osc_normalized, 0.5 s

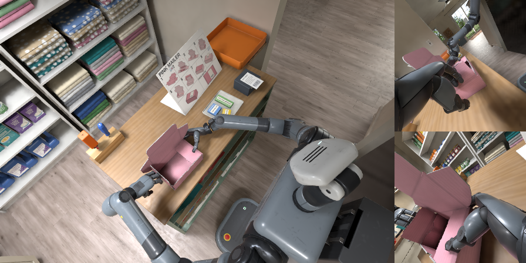R 559 -60 927, -16 97 -20, 98 12 -18, 96, tips 20 -6 123, 29 108 123, 6 107 124, -18 107 121. L 540 190 963, -1 -27 -96, 7 96 -27, 44, tips 17 -16 123, 26 -77 125, 6 -77 124, -15 -77 121. Base. Camera 181 250 1970, 32 -35 -88, -80 -59 -6

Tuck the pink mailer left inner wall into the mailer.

[0.000, 0.000, 0.000, 0.000, 0.000, 0.000, -1.00, 0.000, 0.000, 0.000, 0.000, -0.019, 0.014, 0.000, 0.000, 0.000, 0.000, 0.000, 0.000, -0.029, -0.382, -0.093, 0.337, -0.031, 0.001, 0.07, 0.000, 0.000, 0.000, 0.000, 0.000, 0.000, 0.000, -0.006, -0.001, 0.000, 0.000, 0.000, 0.000, 0.000, 0.000]
